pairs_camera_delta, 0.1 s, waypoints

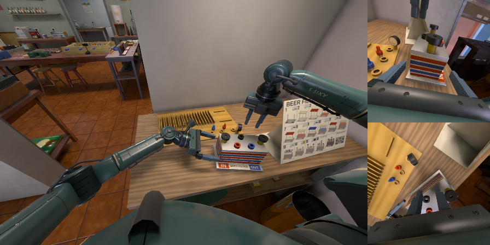R 286 2 512, 0 75 66, 85 35 -39, 31. L 133 106 534, 96 26 15, -7 66 -74, 110. Base. Camera 509, 0 -74 -67

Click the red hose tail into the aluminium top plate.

R: position x=-41 y=-44 z=+73 rotation rx=+0.1 ry=+13.6 rz=+12.0 | L: position x=-39 y=+19 z=-80 rotation rx=+0.1 ry=+0.2 rz=+0.2 | base forward=+0 left=-1 turn_left=+0.0
